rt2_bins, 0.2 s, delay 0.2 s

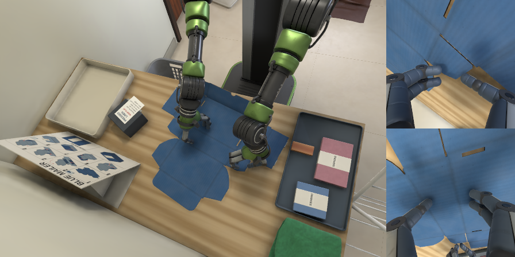R 599 -53 20, 3 17 -98, -96 29 3, 70, tips 0 -44 144, 12 43 145, -12 43 146. L 658 154 12, 35 -27 -89, -33 86 -39, 32, tips 0 26 130, 12 -23 130, -12 -23 130. Base. Camera 856 230 884, -28 -33 -90, -43 88 -19

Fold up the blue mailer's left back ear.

0 130 126 134 128 128 126 121 128 128 128 128 128 128 128 128 128 127 123 128 128 128 128 199 128 127 127 128 128 128 128 128 128 128 128 128
